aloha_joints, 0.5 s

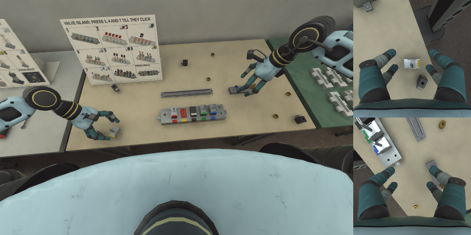R joints 96 87 -96 119 -84 78 -119, 411 -329 165, 11 19 -98, 87 -48 0, 67, tips 19 -42 131, 19 42 131, -19 41 131, -19 -41 131. L joints 57 94 -78 130 104 -68 7, 293 267 88, -16 -40 -90, -93 38 0, 63, tips 19 40 131, 19 -40 131, -19 -39 131, -19 39 131. Torso joints 714. Base. Camera 111 -6 570, 39 -4 -92, -9 -100 0
[1.003, 1.634, -1.361, 2.268, 1.819, -1.183, 0.127, 0.57, 0.019, 0.040, 0.131, 0.019, -0.040, 0.131, -0.019, -0.039, 0.131, -0.019, 0.039, 0.131, 1.673, 1.520, -1.679, 2.082, -1.467, 1.366, -2.085, 0.60, 0.019, -0.042, 0.131, 0.019, 0.042, 0.131, -0.019, 0.041, 0.131, -0.019, -0.041, 0.131, 0.714, 0.000, 0.000, 0.000]

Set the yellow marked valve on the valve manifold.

[0.965, 1.602, -1.394, 2.236, 1.773, -1.133, 0.116, 0.56, 0.019, 0.040, 0.131, 0.019, -0.039, 0.131, -0.019, -0.040, 0.132, -0.019, 0.039, 0.131, 1.673, 1.520, -1.679, 2.083, -1.467, 1.367, -2.085, 0.60, 0.019, -0.041, 0.131, 0.019, 0.042, 0.131, -0.019, 0.041, 0.131, -0.019, -0.041, 0.131, 0.714, 0.000, 0.000, 0.000]
